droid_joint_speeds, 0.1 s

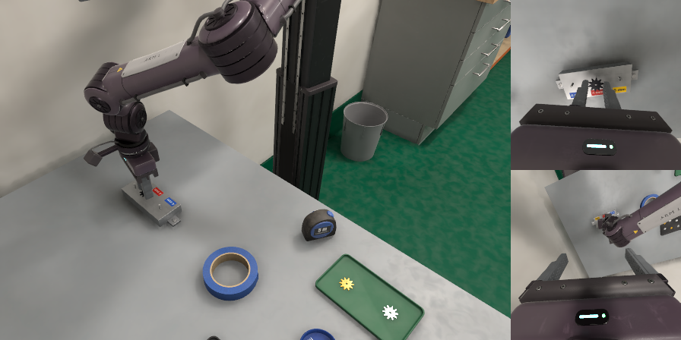R joints 153 -11 -137 84 -28 66 -164, 479 60 501, 0 0 -100, 0 100 0, 110. L joints 68 27 -103 79 -64 -15 -39, 468 126 57, 0 0 -100, 1 -100 0, 28. Torso joints 873. Camera 608 806 715, -40 -61 -68, -83 55 0

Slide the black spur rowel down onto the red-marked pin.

[0.00, 0.00, 0.00, 0.00, 0.00, 0.00, 0.00, 0.00, -0.02, -0.02, -0.01, -0.04, 0.03, 0.00, -0.02, 1.00, 0.000]
